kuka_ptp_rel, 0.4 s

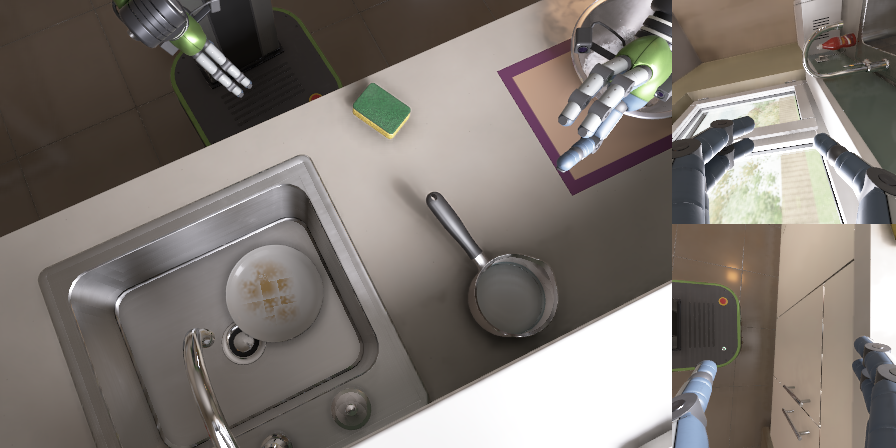R joints -4 -25 115 17 -112 -6, 297 -130 934, 28 36 -89, 95 5 32, 126, tips 0 -75 146, 12 74 147, -12 74 147. L joints 8 56 49 50 -84 -88, 823 107 1354, 25 -97 2, 28 5 -96, 56, tips 0 37 146, 12 -36 146, -12 -36 146. Torso joints 805. Camera 899 -234 1933, -21 12 -97, 51 86 0

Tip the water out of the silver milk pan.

R: PTP_REL {A1 -0.13, A2 0.12, A3 -1.15, A4 -0.07, A5 1.03, A6 -0.19}
L: PTP_REL {A1 0.05, A2 -0.37, A3 -0.36, A4 0.08, A5 0.44, A6 -0.60}
SET_torso({t1 -32.7})
